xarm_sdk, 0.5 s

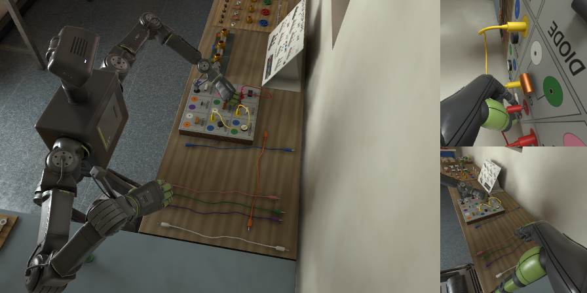R 322 -279 378, -31 38 -87, 77 64 1, 96, tips 15 -12 123, 21 106 124, 4 106 125, -13 107 122, -28 104 102. L 506 408 63, 74 23 -64, -33 94 -5, 1, tips 14 -37 124, 15 -60 126, 7 -45 63, -10 -43 56, -22 -42 51. Base. Camera 588 -704 1247, -8 58 -81, 98 18 2
right.set_servo_cartesian([322.2, -278.8, 377.9, 179.6, -29.7, 129.9])
right.set_gripper_position(850)
right.move_thumb(15.0, -12.1, 123.1)
right.move_index(21.1, 105.7, 124.2)
right.move_middle(4.0, 106.3, 125.3)
right.move_ring(-12.5, 106.7, 121.6)
right.move_little(-28.1, 104.4, 102.2)
left.set_servo_cartesian([506.1, 407.7, 63.5, -175.4, 50.4, -157.0])
left.set_gripper_position(8)
left.move_thumb(14.2, -36.6, 124.1)
left.move_index(15.5, -59.8, 126.0)
left.move_middle(6.9, -45.4, 63.1)
left.move_ring(-9.9, -42.8, 56.0)
left.move_little(-21.9, -41.6, 51.0)
base.move(0.0, 0.0, 0.0)

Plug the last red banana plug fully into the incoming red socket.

right.set_servo_cartesian([322.5, -279.0, 377.8, 179.7, -29.7, 129.9])
right.move_thumb(14.9, -12.0, 123.1)
right.move_index(21.1, 105.6, 124.3)
left.set_servo_cartesian([506.9, 409.2, 60.8, -181.5, 50.5, -161.3])
left.set_gripper_position(0)
left.move_thumb(17.4, -49.6, 120.1)
left.move_index(17.5, -45.6, 120.9)
left.move_middle(6.9, -44.9, 63.4)
left.move_ring(-10.0, -42.9, 55.7)
left.move_little(-21.5, -41.5, 51.7)
base.move(0.1, 0.1, 0.0)
